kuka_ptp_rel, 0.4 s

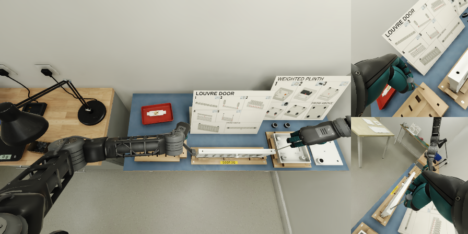R joints 37 54 -31 74 96 -103 -104, 482 -415 1124, 1 0 -100, -39 92 0, 14, tips 15 32 124, 21 60 125, 3 60 125, -10 40 66. L joints 31 29 -75 104 5 -72 72, 438 32 970, -3 -2 -100, -100 8 3, 14, tips 14 -31 124, 20 -61 125, 4 -60 125, -10 -40 66. Torso joints 593. Base. Head 16 67. Camera 216 16 1732, 38 10 -92, 27 -96 0

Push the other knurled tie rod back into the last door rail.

R: PTP_REL {A1 -0.03, A2 0.05, A3 0.01, A4 0.02, A5 0.02, A6 -0.02, A7 -0.01}
R: GRIP(0.4)
L: PTP_REL {A1 1.71, A2 0.53, A3 2.52, A4 6.42, A5 2.96, A6 -7.24, A7 -1.86}
L: GRIP(0.1)
